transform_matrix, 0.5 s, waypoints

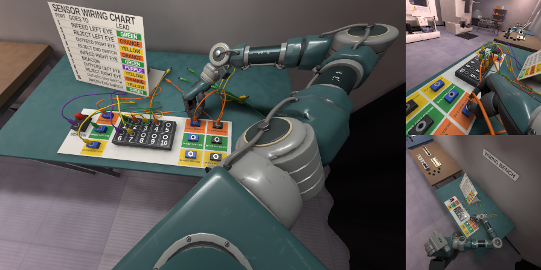R 338 -236 68, -37 32 -87, 59 80 5, 0, tips 15 36 124, 17 57 126, 6 45 62, -10 44 56, -22 42 51. Base. Head -44 64. Camera 96 -48 520, 32 -30 -90, -70 -72 0
matrix: -0.718 0.593 -0.365 0.338 0.499 0.803 0.325 -0.236 0.486 0.051 -0.873 0.068; gripper: 0.000; thumb: 0.015 0.036 0.124; index: 0.017 0.057 0.126; middle: 0.006 0.045 0.062; ring: -0.010 0.044 0.056; little: -0.022 0.042 0.051
base: 0.000 0.000 0.000
head: -0.770 1.115

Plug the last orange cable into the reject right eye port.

matrix: -0.718 0.593 -0.365 0.338 0.499 0.803 0.325 -0.235 0.486 0.051 -0.873 0.059; thumb: 0.017 0.056 0.116; index: 0.019 0.037 0.116; middle: 0.006 0.045 0.063; ring: -0.010 0.044 0.055
head: -0.769 1.114
